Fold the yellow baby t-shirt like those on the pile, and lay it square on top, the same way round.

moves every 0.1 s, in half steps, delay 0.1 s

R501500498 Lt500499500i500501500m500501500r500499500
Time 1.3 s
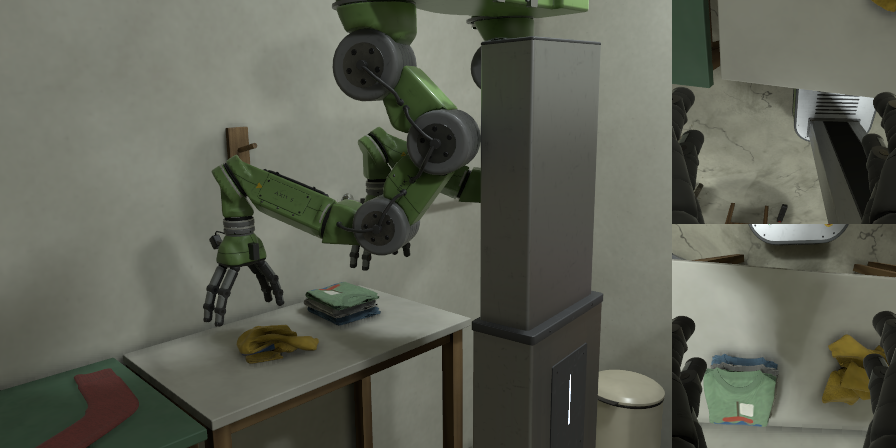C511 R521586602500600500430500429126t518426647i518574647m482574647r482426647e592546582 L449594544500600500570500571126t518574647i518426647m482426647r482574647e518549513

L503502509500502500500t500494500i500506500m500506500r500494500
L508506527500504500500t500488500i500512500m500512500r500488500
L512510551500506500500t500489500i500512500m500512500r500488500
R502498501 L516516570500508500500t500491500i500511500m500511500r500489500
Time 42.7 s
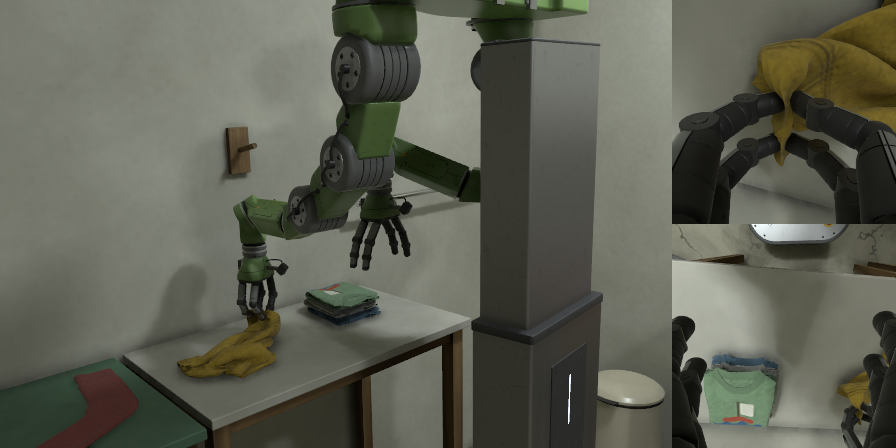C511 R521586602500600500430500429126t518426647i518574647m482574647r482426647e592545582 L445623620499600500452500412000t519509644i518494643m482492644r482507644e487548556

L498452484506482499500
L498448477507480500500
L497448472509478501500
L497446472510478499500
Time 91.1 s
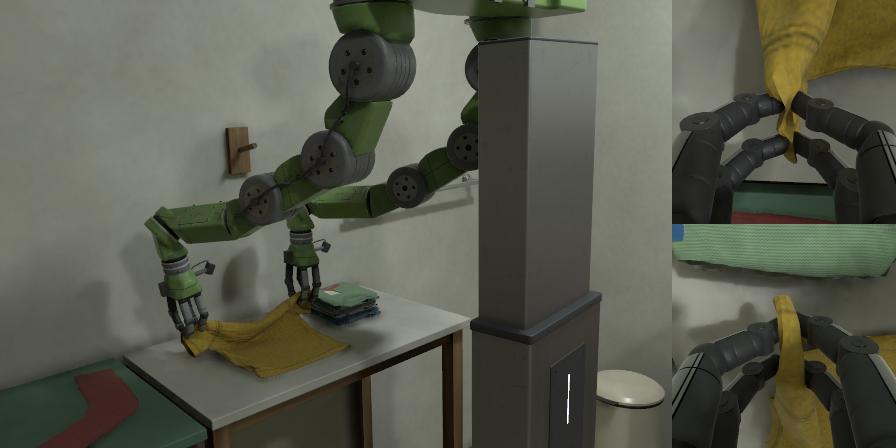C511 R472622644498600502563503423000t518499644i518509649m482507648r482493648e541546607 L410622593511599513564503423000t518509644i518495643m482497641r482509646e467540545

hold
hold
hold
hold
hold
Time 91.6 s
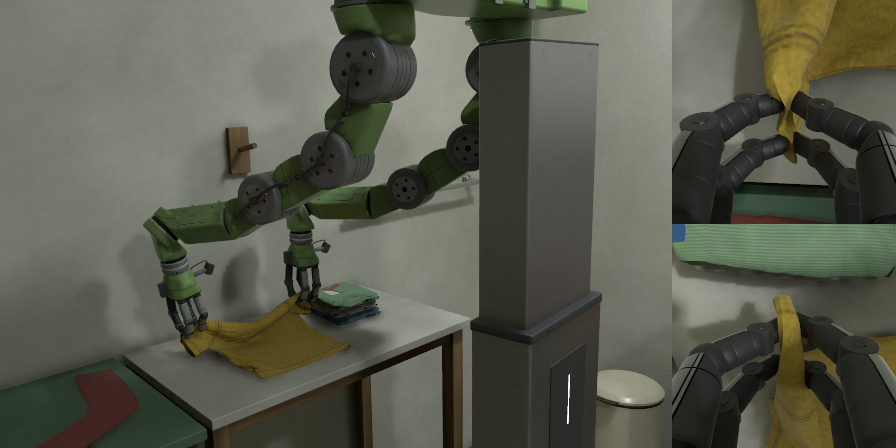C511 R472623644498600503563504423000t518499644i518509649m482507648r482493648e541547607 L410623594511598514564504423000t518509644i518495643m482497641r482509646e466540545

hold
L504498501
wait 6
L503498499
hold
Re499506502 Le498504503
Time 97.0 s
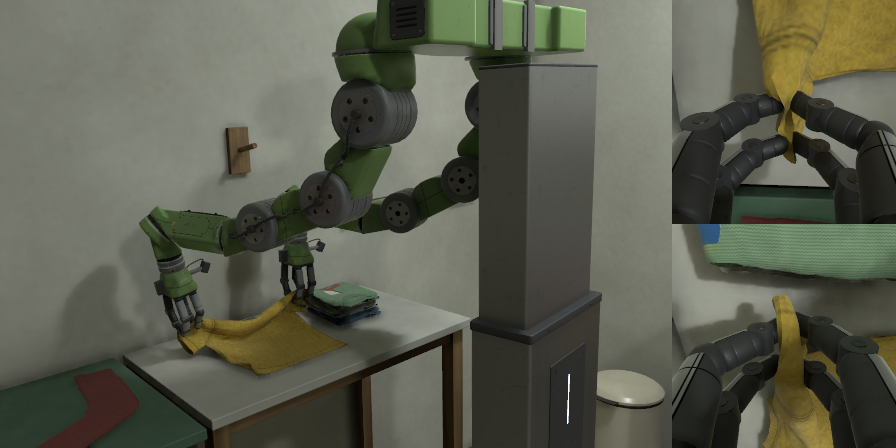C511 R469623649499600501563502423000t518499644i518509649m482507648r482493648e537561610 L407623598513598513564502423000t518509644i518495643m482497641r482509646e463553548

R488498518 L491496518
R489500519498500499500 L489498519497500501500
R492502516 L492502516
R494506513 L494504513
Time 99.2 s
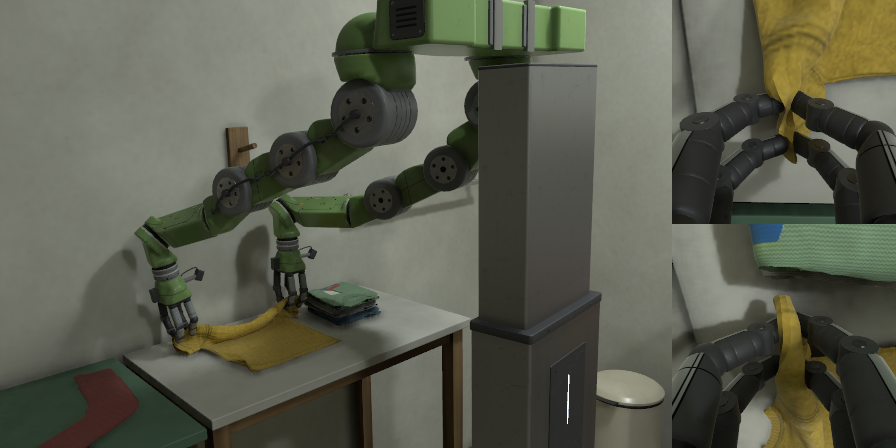C511 R463630656500600500563500423000t518499644i518509649m482507648r482493648e529554617 L401630606513598511563500423000t518509644i518495643m482497641r482509646e452537558

hold
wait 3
R504498498
R505500496 L508498496
R506506492 L512504493498500503500e516532498
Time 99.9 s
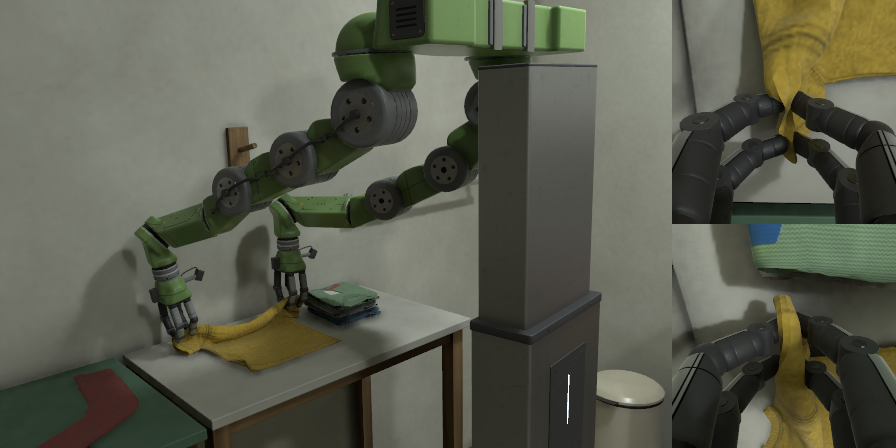C511 R463629656500600500563500423000t518499644i518509649m482507648r482493648e529554617 L401630606513598511563500423000t518509644i518495643m482497641r482509646e452537558

R508510488 L519508489493500507500
R509512487 L523510487492500509500
R509512487 L523510487493500510500
R509512487 L519510489494500508500
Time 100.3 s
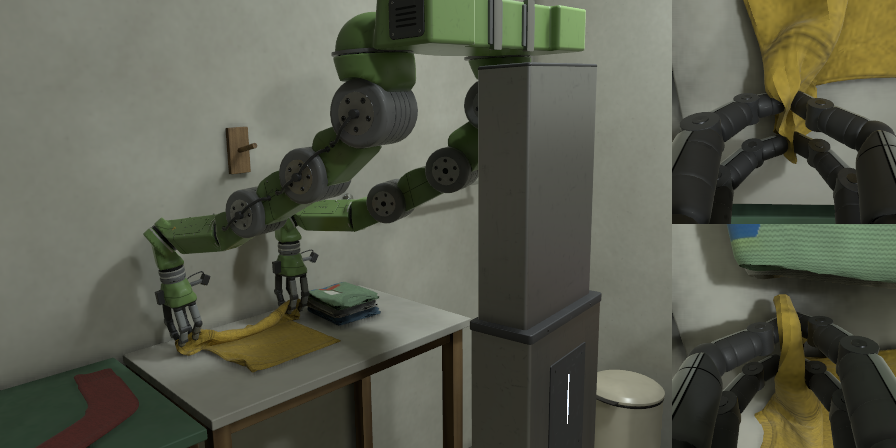C511 R464632654500600500563500422000t518499644i518509649m482507648r482493648e530556615 L403632605508599507563500423000t518509644i518495643m482497641r482509646e458548556

R508512488t501524484i500453463m500455465r500545465 L518510491493500507500t500475485i500532478m500529480r500462472
Rt501510492i500469478m500471480r500529480 L511504495t500487493i500518490m500515492r500476485
Rt501487501i500499494m500501495r500499495 Lt500506500i500493501m500491502r500502497
R503498499t501475503i500518498m500519499r500481499 Lt500517502i500479504m500477505r500517500
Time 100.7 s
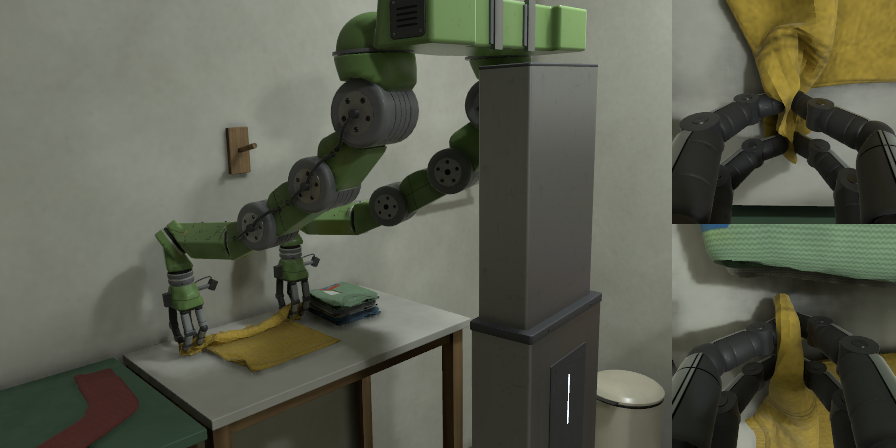C511 R465634652500600500563500423000t518498644i518509649m482507648r482493648e531557614 L406634603504600503563500423000t518510644i518495643m482497642r482509646e463554554

Rt501473504i500521498m500523500r500478500 Lt500519503i500475505m500473506r500520501e493464507
Rt500482502m500521501r500479501 Lt500513502i500482503
Rt500495500i500508500m500508500r500492500 Li500493501m500492501r500507501
Lt501500500m500499500
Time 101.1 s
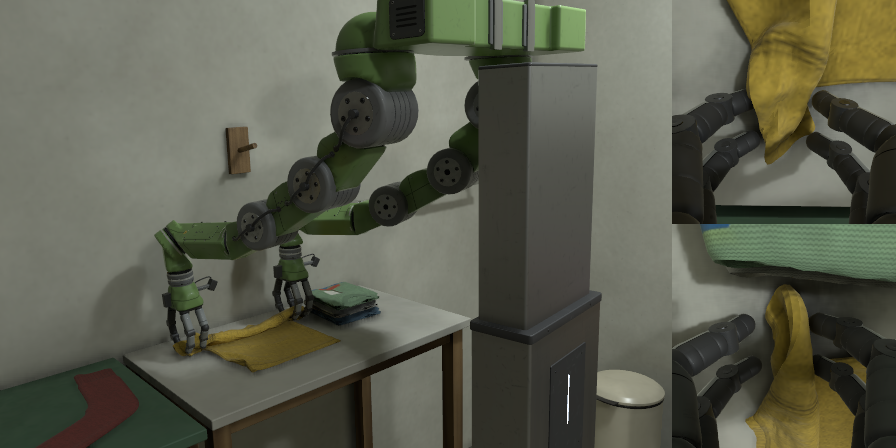C511 R465634652500600500563500423041t519471647i518527646m482528646r482472646e531557614 L406634603504600503563500423040t518528647i518472647m482471647r482528647e463554554

Rm500499500r500501500 Lt500499500
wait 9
L504494498
hold
Le494466506
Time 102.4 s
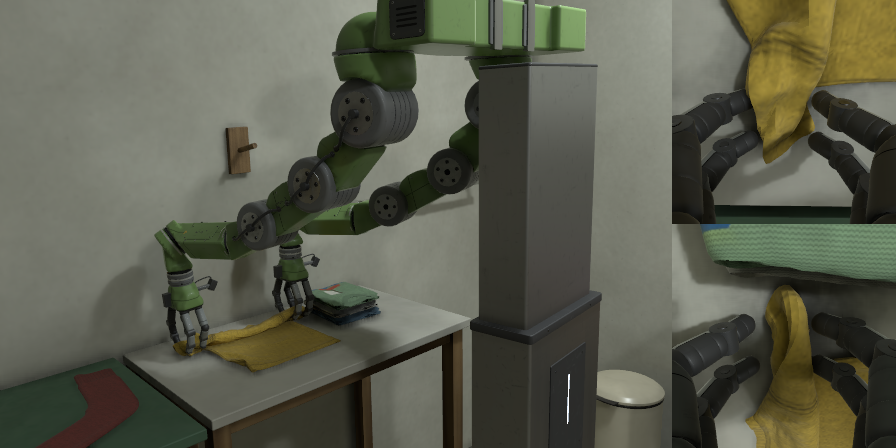C511 R465634652500600500563500423041t519472646i518528646m482528646r482472646e531557614 L406634603504600503563500423039t518528647i518472647m482471647r482528647e463554554

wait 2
R504490498 L504488498
R502480497 L505478496499500502500
R503468495 L505468496498500503500
R504460493 L506462494498502503500
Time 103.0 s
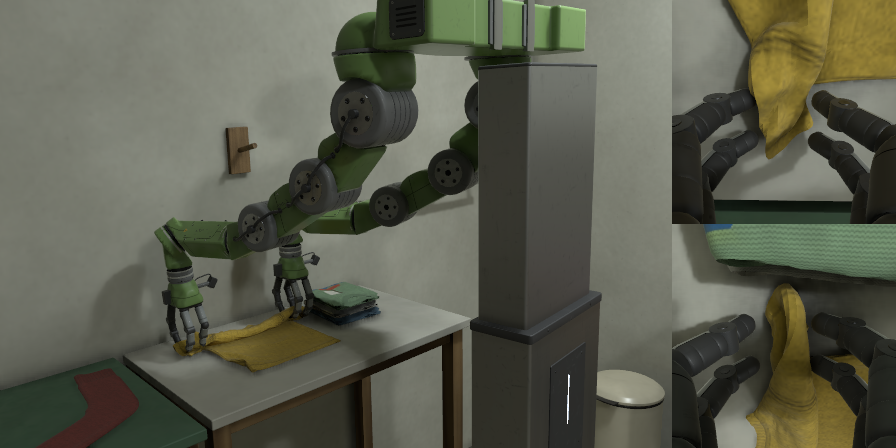C511 R465632652500600500563500422041t519472646i518528646m482528646r482472646e532558614 L406632603504600503563500423039t518528647i518472647m482471647r482528647e464555554

R507458493 L505456496497500505500
R506458492t500502500i500498500m500498500r500502500 L506458494497500505500t500497500i500504500m500504500r500497500
R510466485t500505500i500495500m500496500r500505500 L516466491t500495500i500506500m500506500r500495500
R514476476m500496500 L527476484499500502500t500495500i500506500r500495500
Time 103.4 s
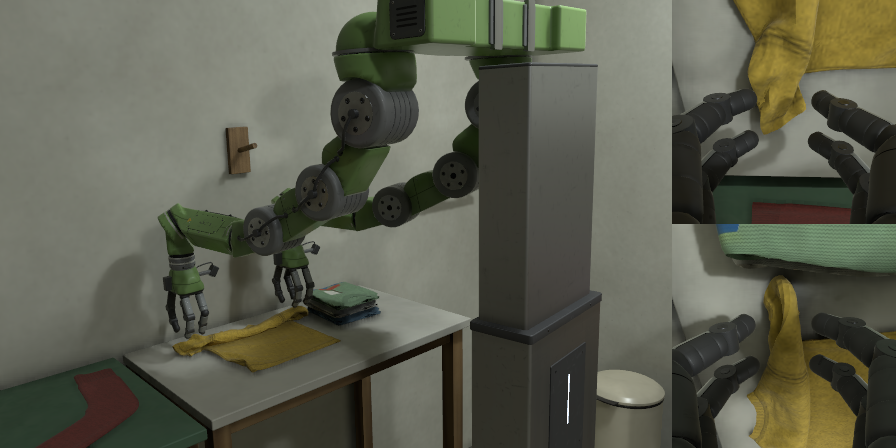C511 R465624651500600500563501423040t519472646i518528646m482528646r482472646e533558612 L406624602500600501563501422038t518527647i518473647m482472647r482528647e467557553

R521488461t500504500i500496500m500496500r500504500 L540488479t500499500i500501500m500501500r500498500
R525496452t500501500i500499500m500499500r500501500 L551498474t500493498i500510497m500510497r500490497
R528502447t500508498i500488497m500488497r500512497 L557502473t500499500i500501500m500502500r500498500
R525502447t500502500i500498500m500498500r500502500 L558502474498500499500t500495499i500508498m500508498r500493498
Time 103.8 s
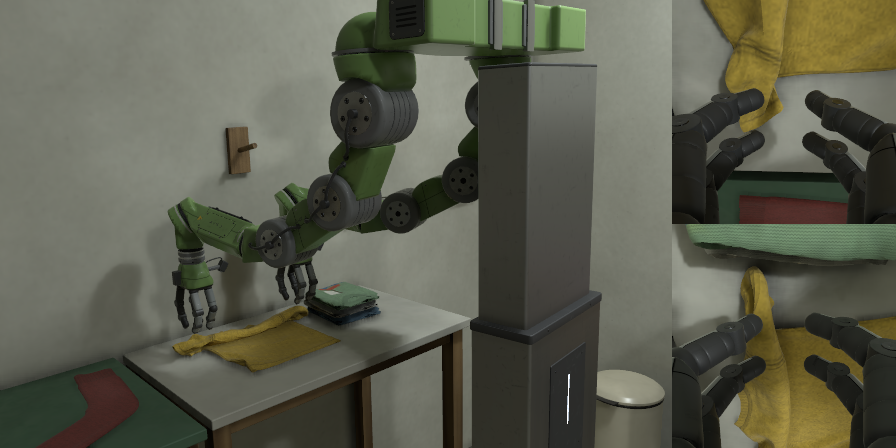C511 R468621645500600500563500423030t519477646i518523646m482524646r482477646e538561608 L412621598499600501563501422029t518523647i518477647m482477647r482523647e474563548

R525504447t500505499i500493498m500492498r500507498 L555502474t500502501i500497501m500497501r500502501
R526504450t500497501i500504501m500503501r500496501 L555502474r500502501
R527502448i500503501m500503501r500497501 L555502474m500496501
R525502447 L557502473
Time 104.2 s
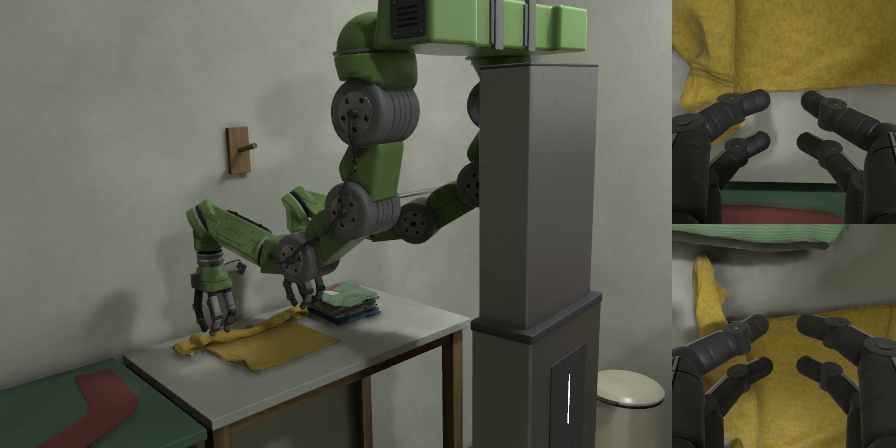C511 R474622632500600500563501422020t519482646i518517645m482517645r482483645e545566601 L425621592500600500563501422023t518520646i518481646m482480646r482520646e483569541

R525502447m500502501 L557502473
R527504448 L554504473
R524508456 L547510476
R520514463 L540516479
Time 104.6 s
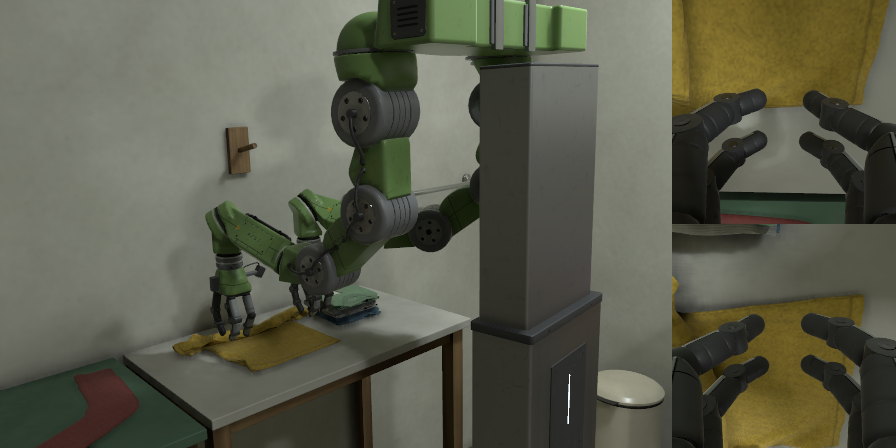C511 R479622621500600500563501423026t519479646i518521646m482521646r482479646e552570595 L437622587499600500563501422026t518521647i518479647m482479646r482521647e493573534

R514524471 L531524482
R513532477 L524530485
R511532481 L522532486
R511530481 L519530486
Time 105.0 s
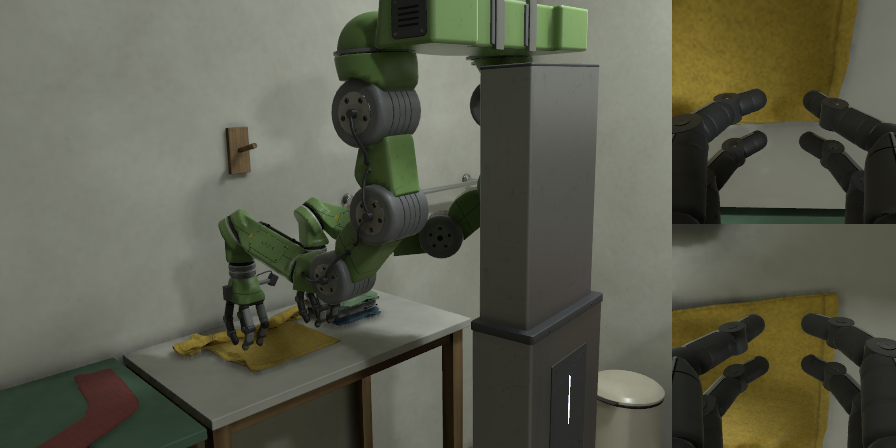C511 R482627615500600500563500422026t519479646i518521646m482521647r482479646e556573592 L444627583500600500563500422026t518521647i518479647m482479646r482521647e499576529

R511524483 L518524488
R509518487 L513516492
L508508496
R503502499
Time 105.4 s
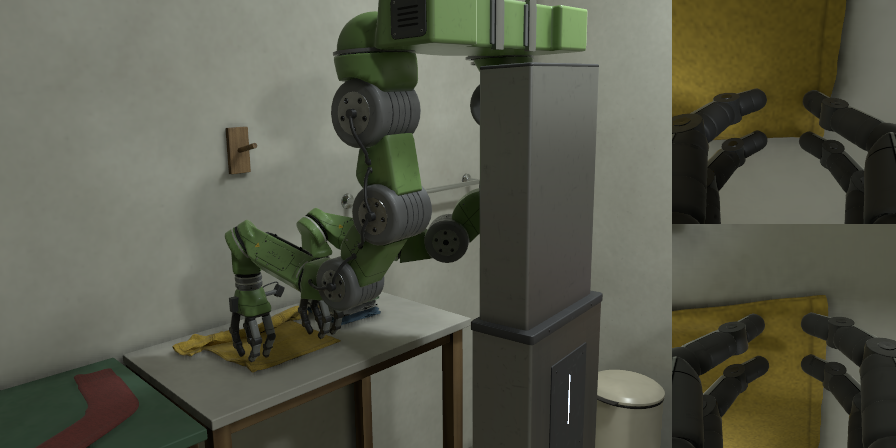C511 R484633611500600500563500423026t519479646i518521646m482521647r482479646e559575591 L447632580500600500563500422026t518521647i518479647m482479646r482521647e502578527

hold
hold
hold
R501498498
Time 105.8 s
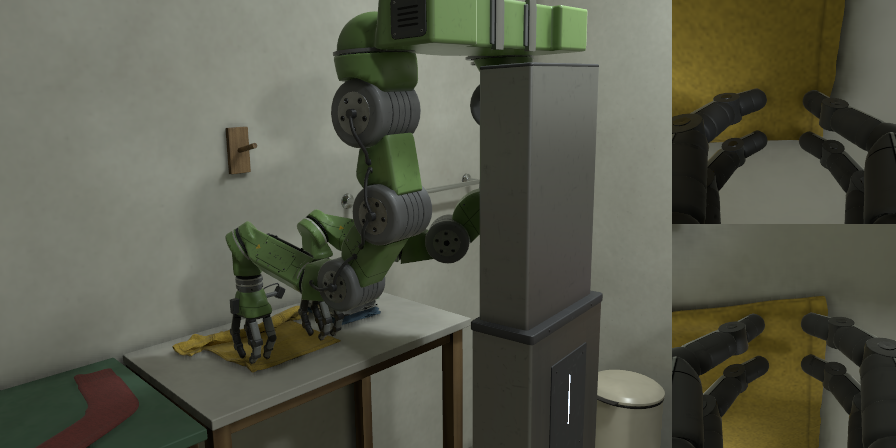C511 R484633611500600500563500423026t519479646i518521646m482521647r482479646e559575591 L447633580500600500563500422026t518521647i518479647m482479646r482521647e502578526

L503500499
R498500499 L502500501
L500500500
hold
hold
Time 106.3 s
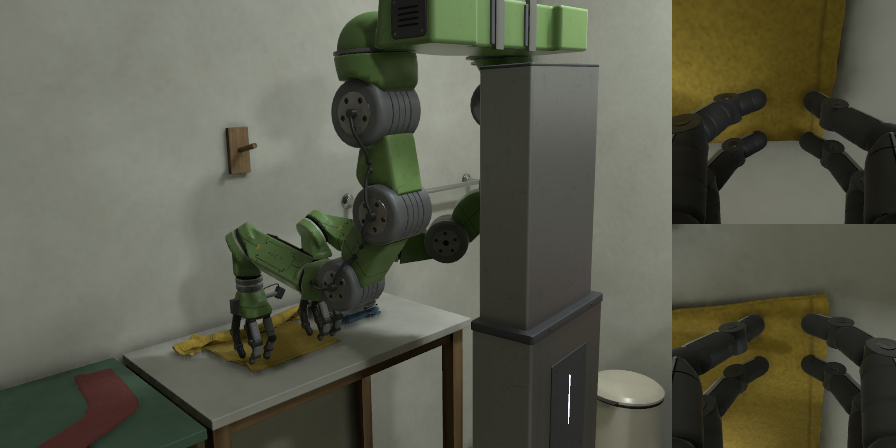C511 R484633611500600500563500423026t519479646i518521646m482521647r482479646e558575591 L447633580500600500563500422026t518521647i518479647m482479646r482521647e502578526

hold
R503498499
R503500499 L503500499
R503504499 L503506499
R503508499 L503510499
R501510498 L502510501
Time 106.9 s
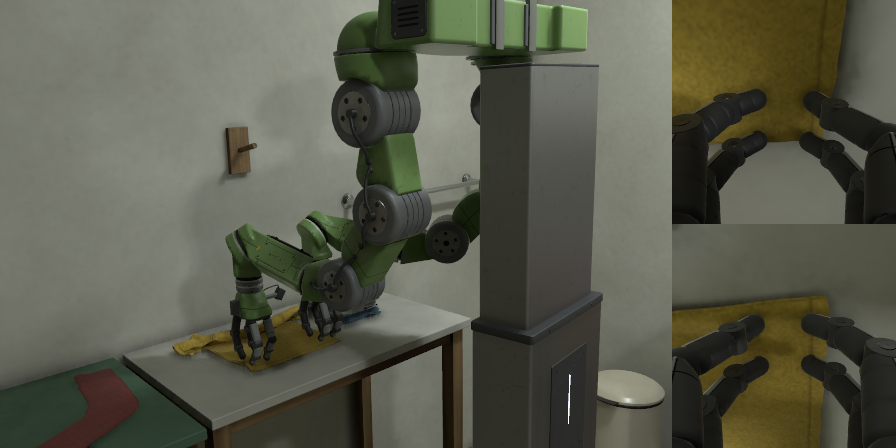C511 R484634611500600500563500422026t519479646i518521646m482521647r482479646e558575591 L447634580500600500563500422026t518521647i518479647m482479646r482521647e502578526

R500510500 L500508500
R502508501 L501508498
R503506499 L503508499
R503504499 L503506499
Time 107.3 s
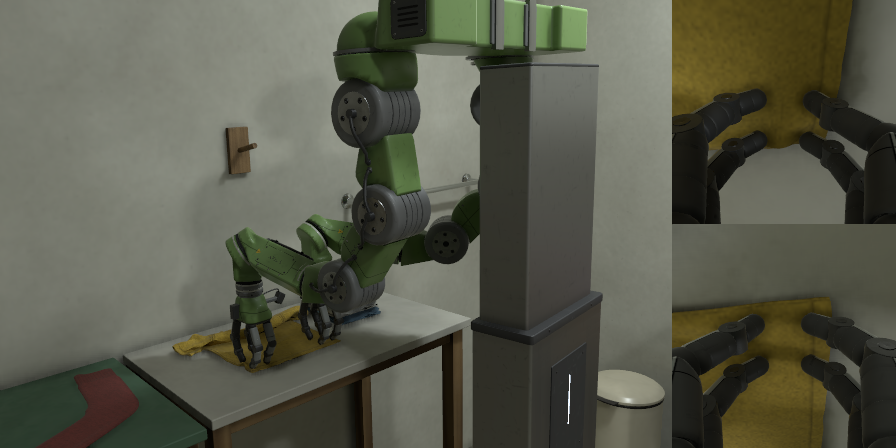C511 R484636611500600500563500423026t519479646i518521646m482521647r482479646e558575591 L447636580500600500563500422026t518521647i518479647m482479646r482521647e502578526

R501504498 L503504499
hold
R503502499
hold
Lr500501500
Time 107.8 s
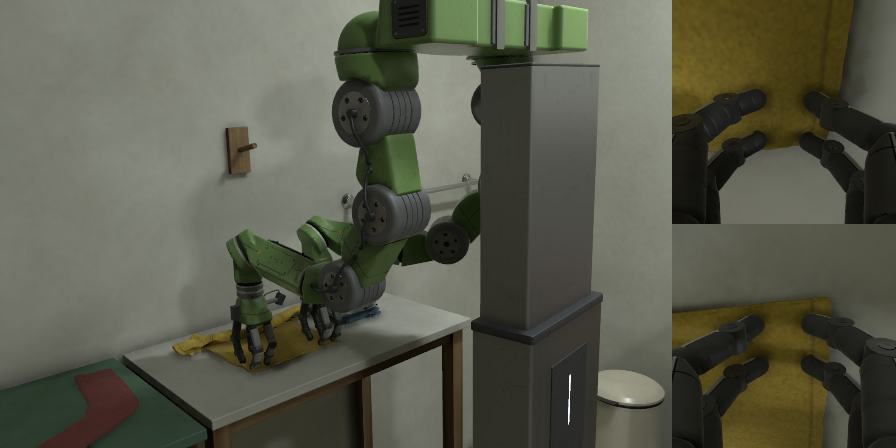C511 R484637611500600500563500423026t519479646i518521646m482521646r482479646e558575591 L447637580500600500563500422026t518521647i518479647m482479646r482521646e502578526

Ri500501501r500499501
hold
Rt500501501
hold
Lr500501501
Rt499500500i500502501
R509502482 L509502482
R524502453i500502500 L523502455i500499500
R537502431r500499500 L531502432
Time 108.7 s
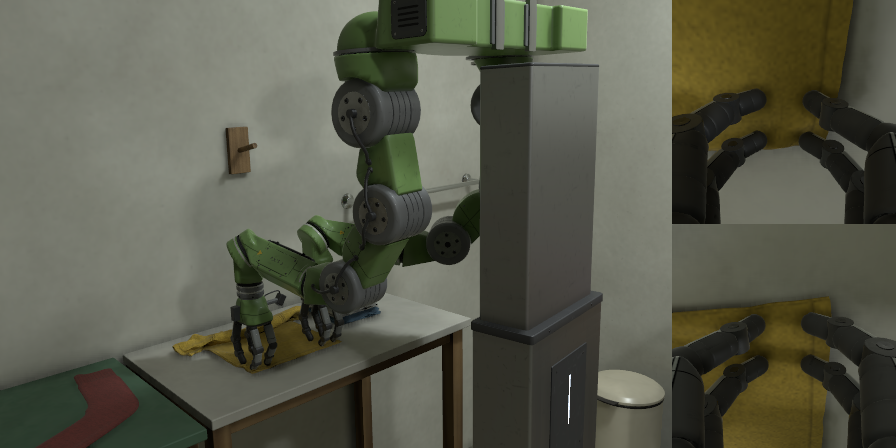C511 R484637609500600500563500422026t518479647i518521647m482521646r482479647e559576591 L448637578500600500563500422026t518521647i518479647m482479646r482520647e503579526

R542502422t500500499 L536502421
R542502422 L538502422
R539502423 L537504423r500503500
R530502441t501500500 L527504441i500501500
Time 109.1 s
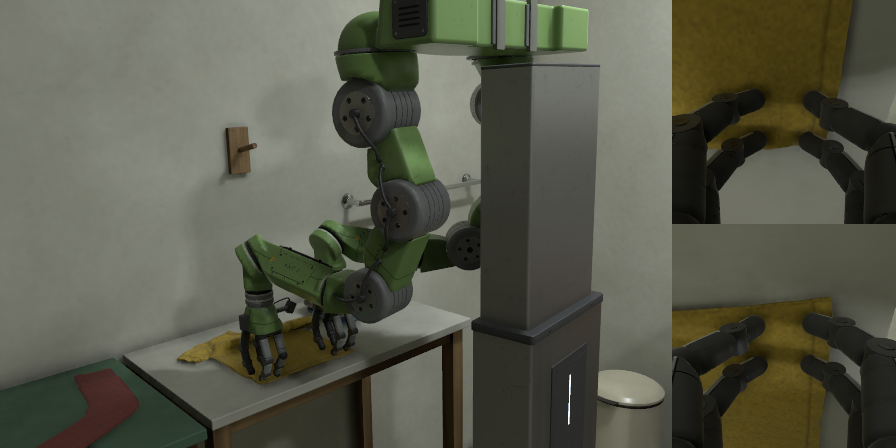C511 R492637593499600501563501422027t518479646i518521646m482521646r482478647e568578586 L455637563500600501563501422026t518521647i518478647m482478647r482520647e513580515

R517504471m500501501 L514504468m500500501r500503501
Lt501501500
hold
Rr500501500 Lm500501500
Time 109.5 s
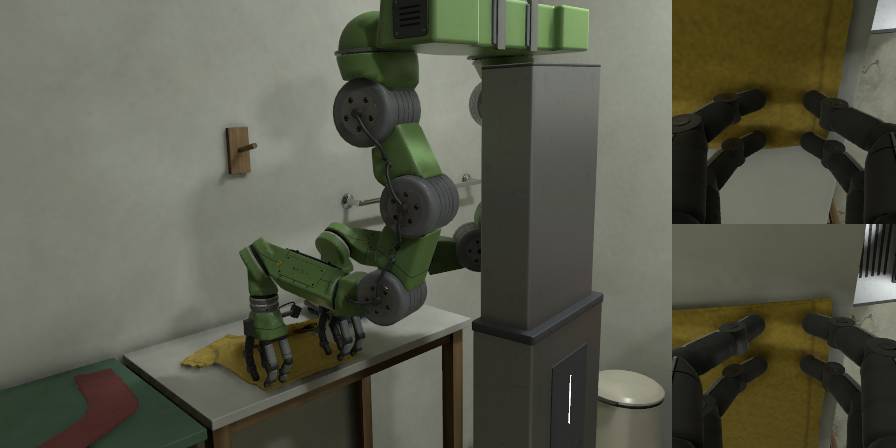C511 R495637588499600500563501422027t519479646i518521646m482520647r482478647e572578585 L457637557500600501563501422026t519521646i518479646m482479647r482522647e519579511

Ri500501501m500502500 Lt500501500
hold
R500494500t500504500i500496500m500495500r500505500
R500486500500502500500i500495500m500496500
R498472503500502500500t500504500i500495500m500495500r500505500 Lt499500501
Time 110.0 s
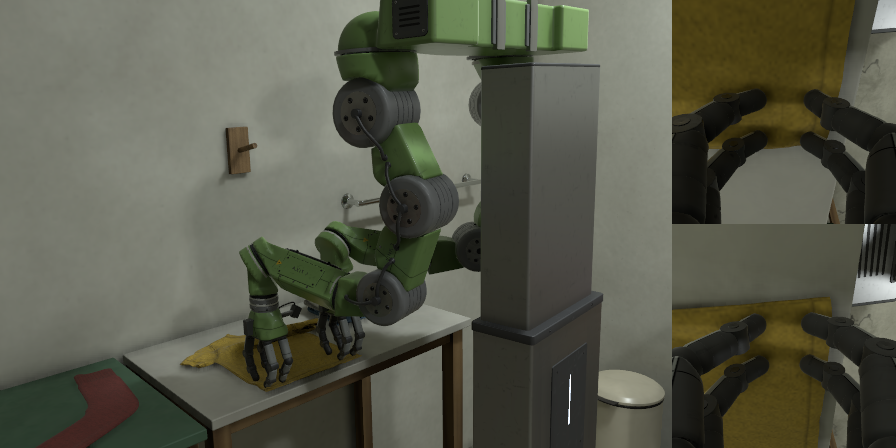C511 R495636588500600500563500422023t519481646i518520647m482519647r482481647e572578585 L457637557500600500563501422026t519522646i518479646m482479647r482522647e519579511

R497456505500504500500t500504500i500495500m500495500r500505500
R492454512501506498500t500504500i500495500m500495500r500505500
R484462521499510497500t500502500i500498500m500499500r500501500
R470474531498516499500t500511496i500483493m500483493r500517493
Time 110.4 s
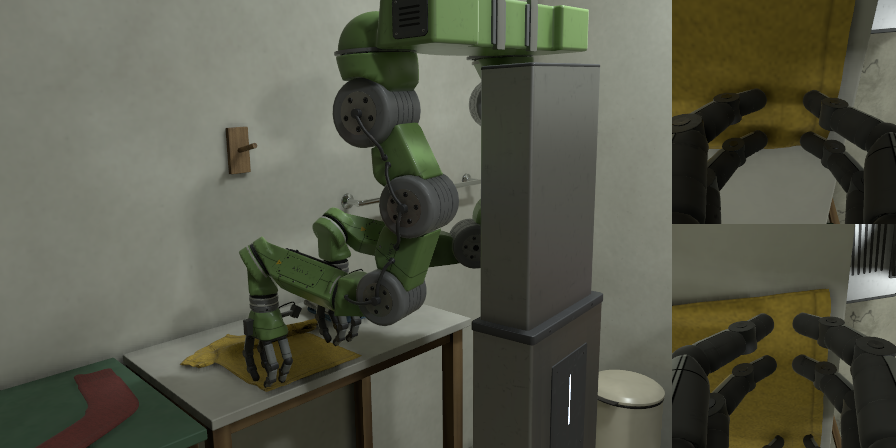C511 R494628590500600500560500420012t519486646i518514647m482513647r482486647e570576585 L457637557500600500563500422026t518521647i518479646m482479647r482522647e519579511

R458486542500520500500t500501500i500498500m500499500r500501500 Li500499501r500501501
R453496548500524500500t500506498i500490496m500490496r500510496
R451498552502526501500t500497502i500506503m500505502r500495502 Lr500501500
R452498550502524501500 Lt500500499m500500499
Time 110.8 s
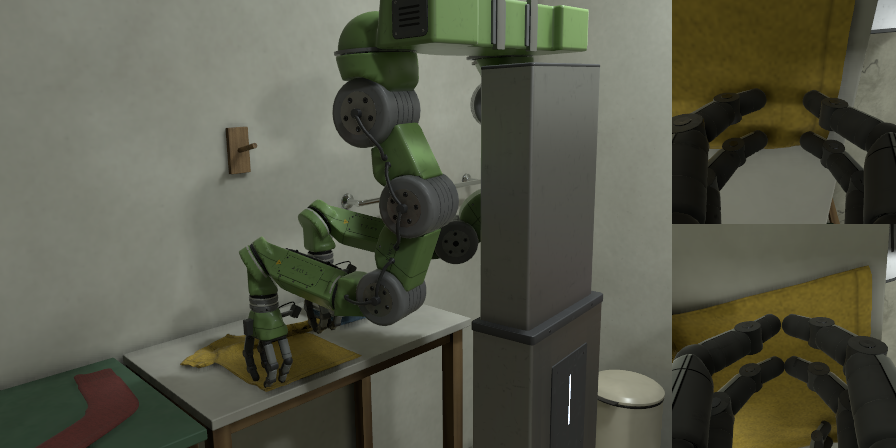C511 R485625599501600499547499412000t519491645i518506644m482507644r482493644e561574587 L457637557500600500563500422026t518521647i518479647m482479647r482521647e519579511

R451496549502524501500m500505502r500495502
R451496549500524500500 Li500499500
R452496550500524500500
R453496548502524501500
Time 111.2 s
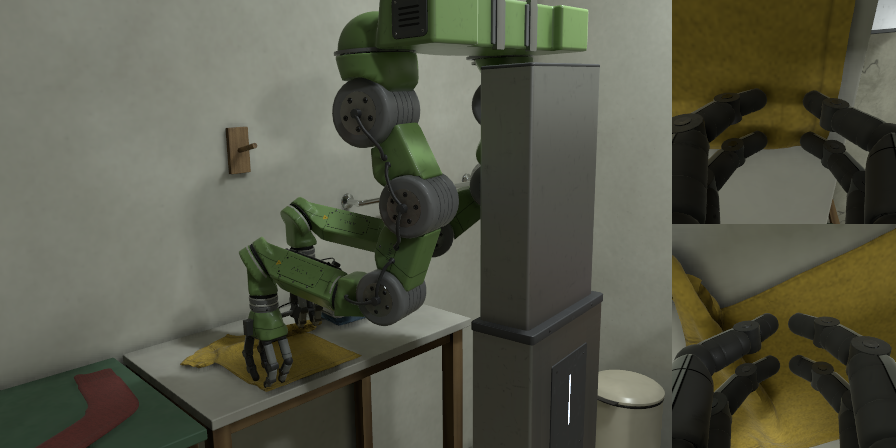C511 R474625610501600499530499405007t519489646i518511647m482511646r482488646e550571592 L457637557500600500563500422026t518521646i518479647m482479646r482522646e519579511

R452496550502524501500
R452496550502524501500 Lt500500501m500499501r500500501
R452496550501524503500
R457500543501522503500 Lt500498500i500504499m500503500r500496500
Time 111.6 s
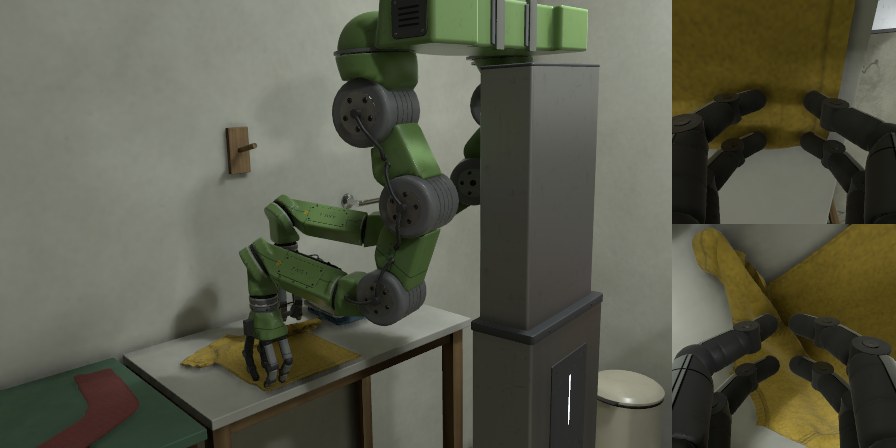C511 R464625621501600499513499401007t519489646i518512647m482512646r482488646e538566598 L457637557500600500563500422026t518521647i518479647m482479646r482521646e519579511

R464506536502518501500 Lt500494498i500510497m500509497r500490497
R473516526502512501500 Lr500492497
R483524515502506501500 Lt500497499i500505499m500505499r500496499
R491530511499504502500 Li500500501m500500501r500501501
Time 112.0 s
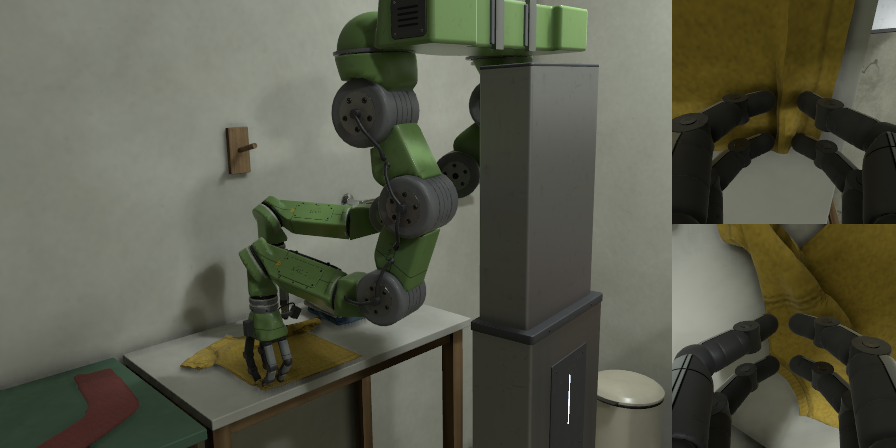C511 R456627628501600500501500400007t519489646i518512647m482512646r482488646e530560603 L457637557500600500563500422013t518516645i518487644m482486644r482514644e519579511

R492530509499504502500 Lt500501501m500498501
R493528507 Li500498501m500498501r500502501
R495520504502502501500
R498512503 Lm500498501r500502501
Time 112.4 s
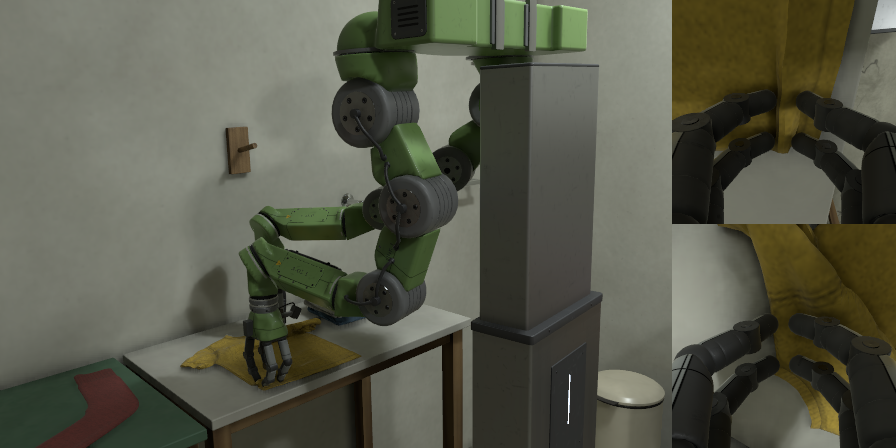C511 R454634629501600499499499400007t519489646i518512647m482512646r482488646e526558604 L457637557500600500563500422013t518516645i518486645m482485645r482514645e519579511

hold
Lt500501501
Lr500502501
hold
R501500498 Li500499501
hold
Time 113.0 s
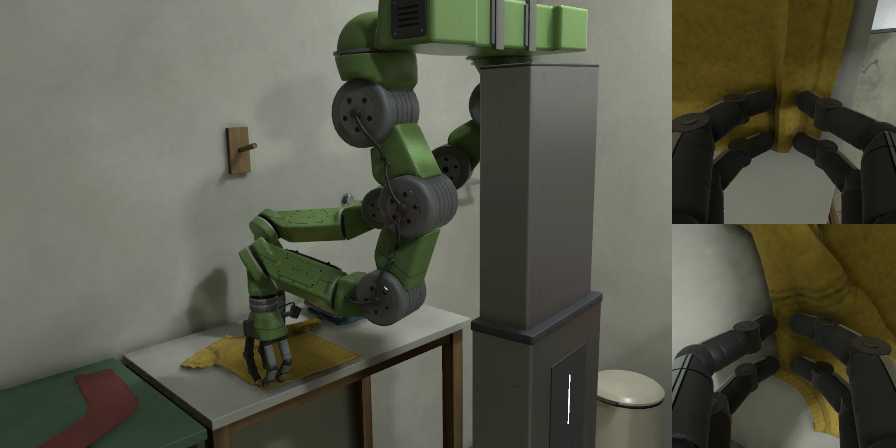C511 R454635630500600500499500400007t519489646i518512647m482512646r482488646e525557605 L457637557500600500563500422014t518516646i518486645m482484645r482515646e519579511

R503504499
R503508499
R503510499
R502508501
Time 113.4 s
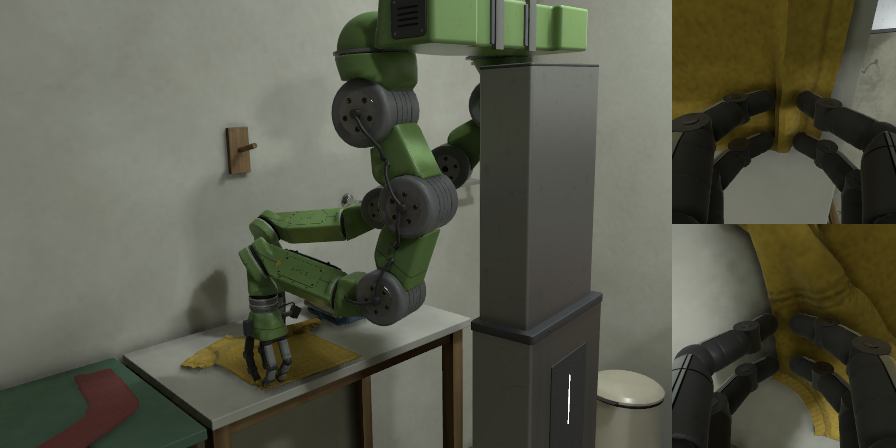C511 R454636630500600500499500400007t519489646i518512647m482512646r482488646e525557605 L457637557500600500563500422014t518516646i518486646m482484646r482515646e519579511

R502510501
R503510499
R506508499
R504504501i500502501
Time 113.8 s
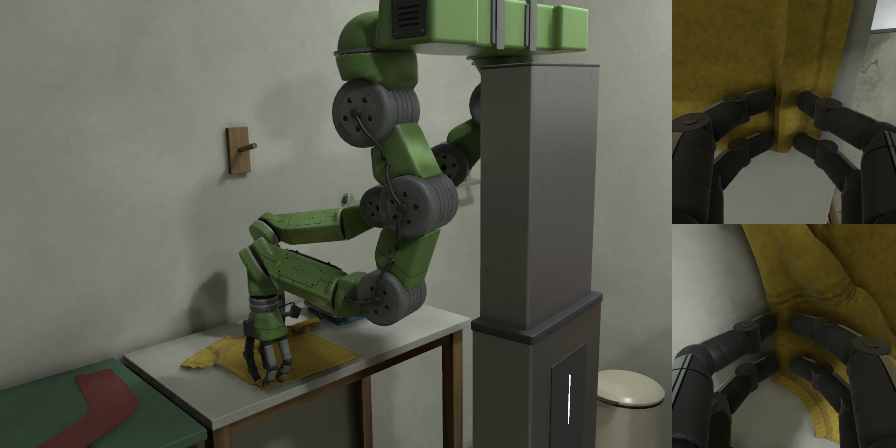C511 R453637630500600500499500400006t519489646i518511646m482511646r482488646e524556605 L457637557500600500563500422014t518516646i518485646m482484646r482515646e519579511

R504502501m500502501
L503502499
R499502502500496500500i500502501m500502501
R494502506500492500500
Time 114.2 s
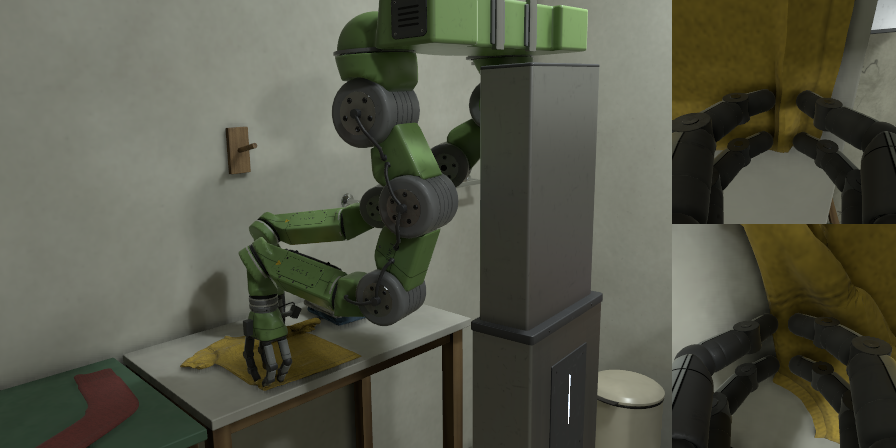C511 R453637630500600500499500400007t519489646i518511646m482511646r482488646e524556605 L457637557500600500563500422014t518516646i518485646m482484646r482516646e519579511

R490502508500490500500i500503501
R489502509500490500500i500502501m500502501
R489502509500490500500
R490502508500490500500m500501501
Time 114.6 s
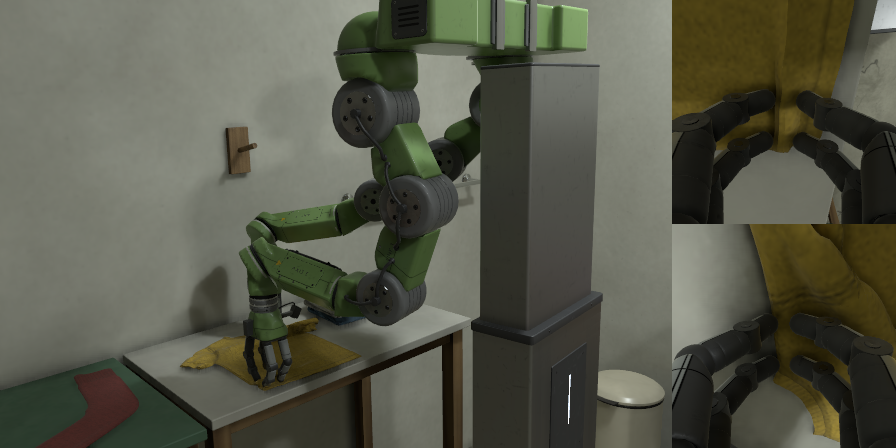C511 R451637631500600499505499400008t519489646i518513647m482512646r482488646e521552607 L457637557500600500563500422014t518516646i518485646m482484646r482516646e519579511

R490502508500488500500
R492502509502490501500
R497500505502494501500
Rm500500501
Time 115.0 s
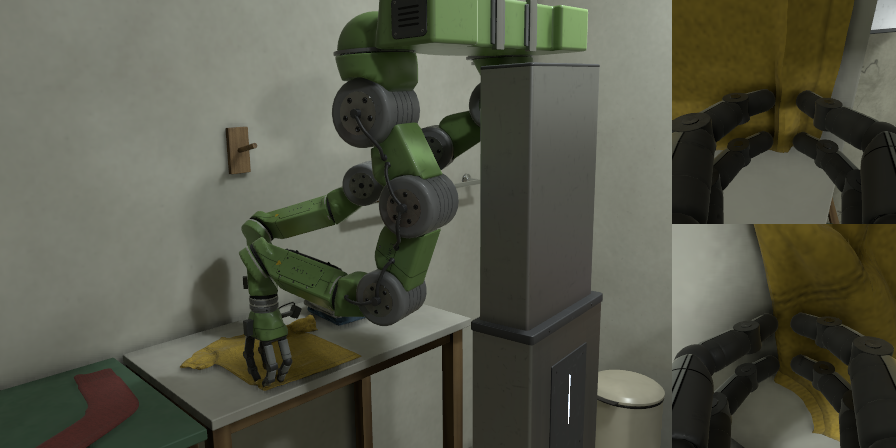C511 R448637633500600499513499401009t519489647i518513647m482513647r482488646e515543609 L457637557500600500563500422014t518516646i518485646m482484646r482516646e519579511

Ri500499500
hold
hold
R501502498502498501500 L499502497
R498502496502498504500 L497502493
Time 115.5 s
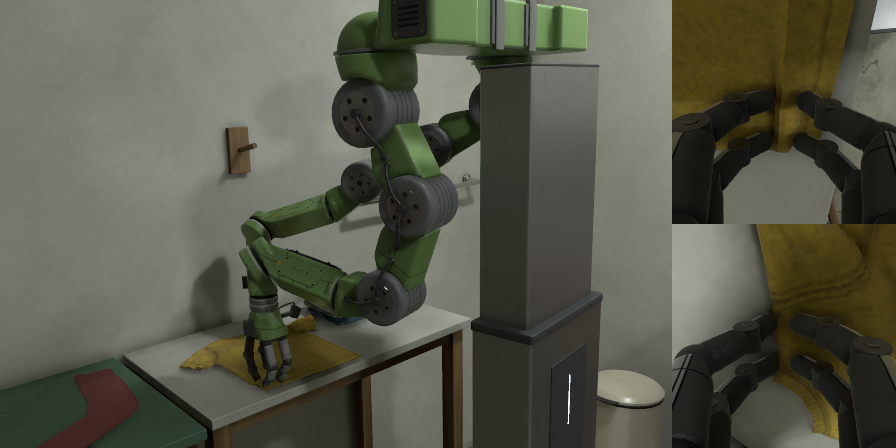C511 R448636633500600500514500401008t519489647i518512647m482512647r482488646e514542609 L457637557500600500563500422014t518516646i518485646m482484646r482516646e519579511

R497502493504498508500m500500499 L494504491
R496502492505496511500 L494504491
R496502492503496509500m500501500 L494502491
R496502492503498509500 L492504490
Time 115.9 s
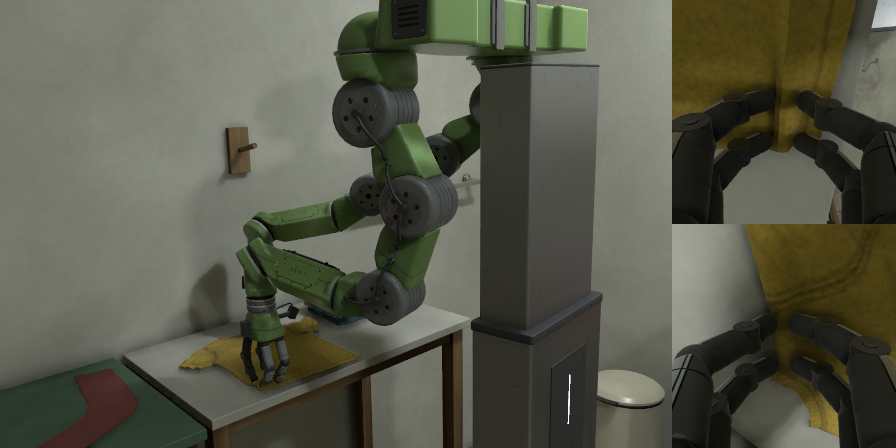C511 R446636633494600502516503401006t519489647i518510646m482512646r482488646e519550607 L456637556500600500563500422015t518516646i518485646m482484646r482516646e519579511

R493502493504498508500 L492504490
R493504493504498508500i500503501 L492502490
R493504496i500504502 L494504491
Ri500505502
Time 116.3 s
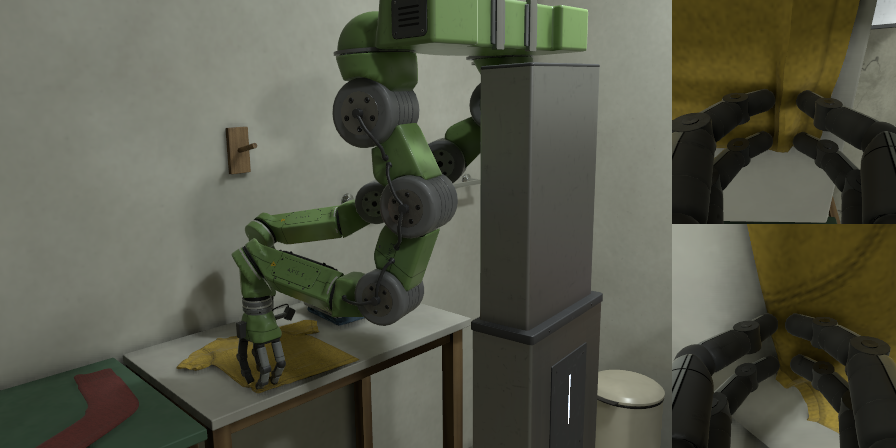C511 R444637632489599505517507402004t519488647i518509645m482512647r482488646e522554605 L454637554500600500563500422015t518516646i518485646m482484646r482516646e518580512

Ri500506503
hold
Ri500507503
R504498498t500494500i500514503m500505500r500494500 L501498498t500502501i500498501m500499501r500502501
R507486497t500488500i500522502m500511499r500489500 L501486498t500506501i500494501m500495501r500506501
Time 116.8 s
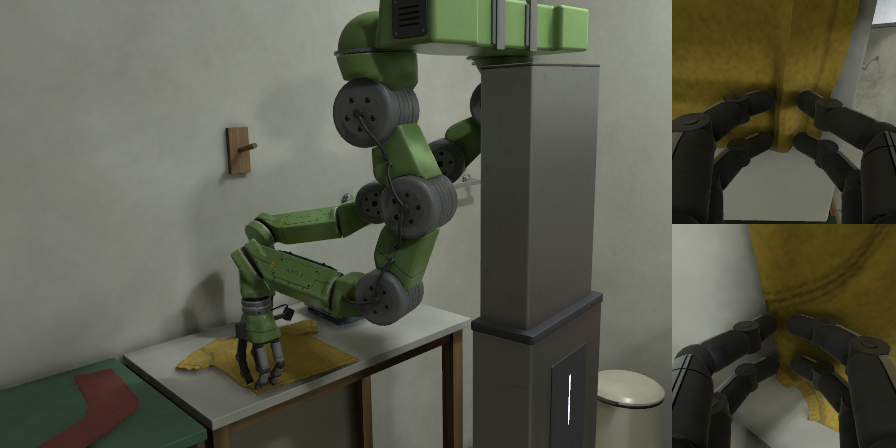C511 R444636632489599505517507402005t519488647i518510645m482513647r482488646e522554605 L453637554500600500563500422015t518516646i518485646m482484646r482516646e518580512

R511470495501500503500t500485500i500527501m500515500r500485500 L501472498t500510501i500489501m500491501r500510501
R512454493m500511500 L503456499t500509500i500489500m500490500r500510500
R514450493500502500500i500503499 L509450501500504500500
R518454495498504499500i500494499 L514454507500512500500
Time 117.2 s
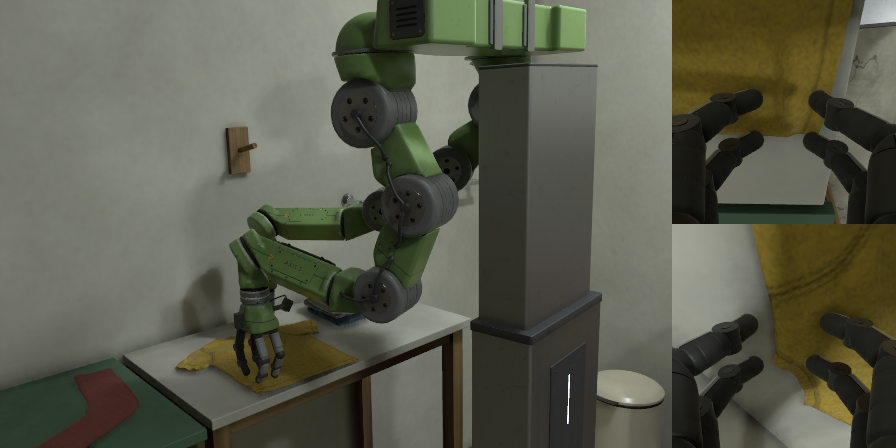C511 R445630631488599505517507402047t519473647i518536647m482526647r482474646e526558603 L453630554500600500563500422035t518526647i518475647m482475647r482525647e518578512

R521464497498508499500 L523466516500522500500i500498500
R524474499499512497500 L533476522500532500500r500501500
R529478500498514496500i500498500 L538480525500538500500
R530478498498514496500 L538480525500538500500
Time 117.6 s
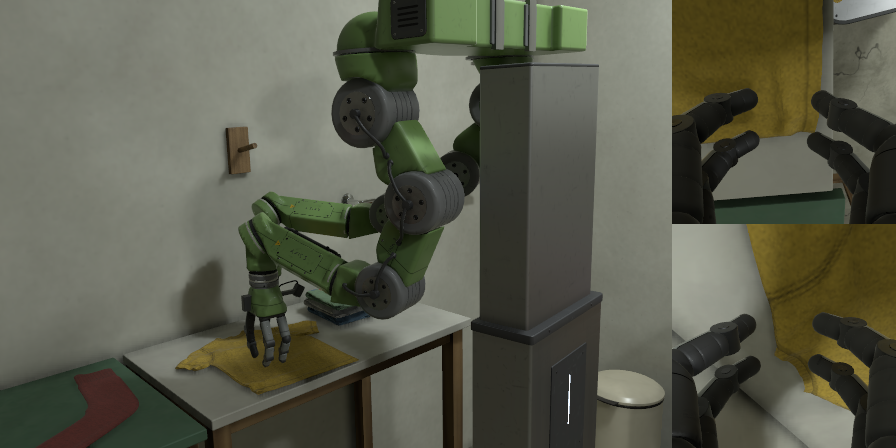C511 R450623630489599505510507401041t519472647i518529646m482527647r482472646e529560602 L459624557500600500548500412039t518527647i518473647m482472646r482527647e519576511

R530478498497514498500 L541480525500538500500
R530478498497514498500 L541480525500538500500
R529478500499514497500 L541480525500538500500
R527478499499514497500 L539480524501538498500
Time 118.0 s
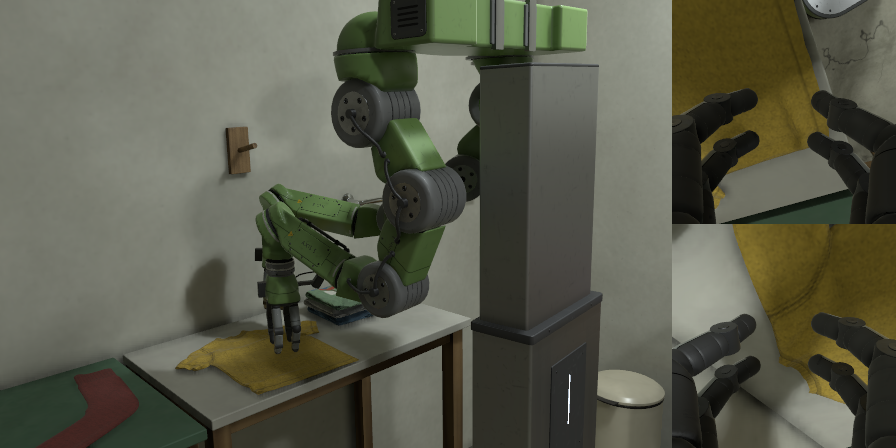C511 R455619630491599504501504400040t519472647i518528646m482527647r482472646e534563602 L466620562499600500525500403039t518527647i518472647m482472646r482528647e520575509

R527480499498516496500 L539480524499538497500
R529480500498516496500 L538482525498538499500
R529478500498514496500 L540482527500538500500
R530478498497514498500 L541482525501540498500
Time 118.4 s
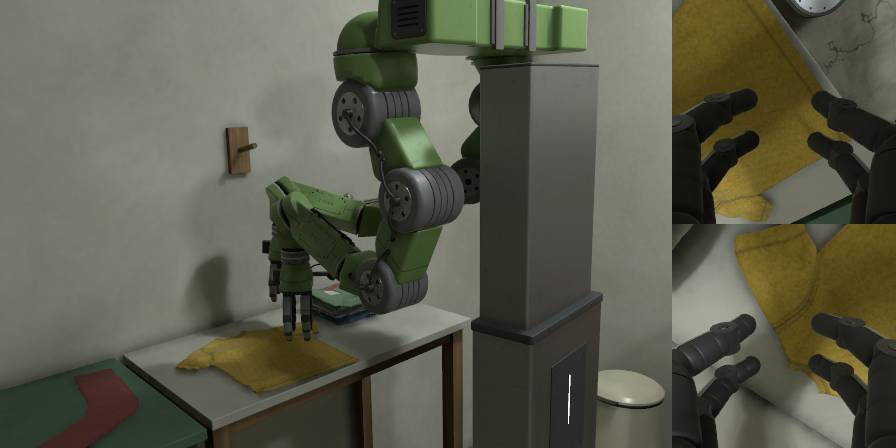C511 R461614630494600504489503401040t519472647i518528646m482527647r482472646e537564601 L475615568499600500493500400039t518527647i518472647m482472646r482528647e519574508

R528476497497514498500e507502500 L541480525501540498500e496482499
R528480497498514496500e504504501 L539480524500538500500e494478501
R527480499499514497500 L539480524500538500500
R529480500499514497500 L538480525500538500500
